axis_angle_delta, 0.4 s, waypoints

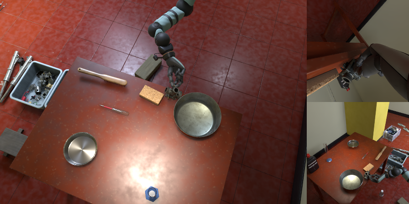R 513 75 38, 98 20 -2, -18 84 -52, 0, tips 15 41 124, 21 49 123, 5 56 126, -12 43 56, -28 40 51. Base. Camera 1048 160 1087, -36 -13 -92, -35 94 1

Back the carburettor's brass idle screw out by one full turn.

position: 0.1 -0.1 0.2; rotation: -0.99 -0.17 -0.01 29.0; thumb: 0.4 3.4 -1.9; index: -0.1 -1.4 -0.7; middle: 0.0 -2.5 -1.6; ring: 0.0 0.0 0.0; little: 0.0 -0.1 0.1
base: 0.0 0.0 0.0
